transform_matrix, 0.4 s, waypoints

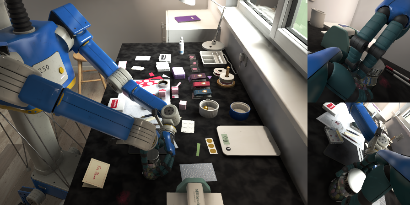R 623 -159 97, 0 -1 -100, -4 100 -1, 77, tips 15 1 124, 21 92 125, 4 93 125. L 623 -159 45, -48 -77 -42, -85 53 0, 58, tips 14 -10 124, 22 -82 125, 5 -84 125. Camera 851 -677 724, -30 75 -58, 94 35 -3
right matrix: -0.999 -0.039 0.000 0.623 -0.039 0.999 -0.006 -0.159 0.001 -0.006 -1.000 0.097; gripper: 0.077; thumb: 0.015 0.001 0.124; index: 0.021 0.092 0.125; middle: 0.004 0.093 0.125
left matrix: -0.225 -0.847 -0.481 0.623 -0.355 0.531 -0.770 -0.159 0.908 -0.002 -0.420 0.045; gripper: 0.058; thumb: 0.014 -0.010 0.124; index: 0.022 -0.082 0.125; middle: 0.005 -0.084 0.125

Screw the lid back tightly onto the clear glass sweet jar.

right matrix: -0.999 -0.039 0.000 0.624 -0.039 0.999 -0.006 -0.157 0.001 -0.006 -1.000 0.097; gripper: 0.065; thumb: 0.015 0.007 0.124; index: 0.021 0.087 0.125; middle: 0.004 0.088 0.125
left matrix: -0.224 -0.847 -0.483 0.622 -0.356 0.532 -0.768 -0.159 0.907 0.000 -0.420 0.043; gripper: 0.043; thumb: 0.018 -0.043 0.118; index: 0.021 -0.060 0.122; middle: 0.005 -0.070 0.123
